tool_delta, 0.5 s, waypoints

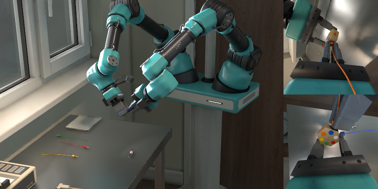R -88 714 1790, 53 77 -35, -17 -31 -94, 44. L -45 683 1760, -63 65 43, 70 71 -5, 8. Camera 1611, -1 34 94, 100 2 0

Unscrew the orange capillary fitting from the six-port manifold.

R500501501499499502490 L508512499500500379492
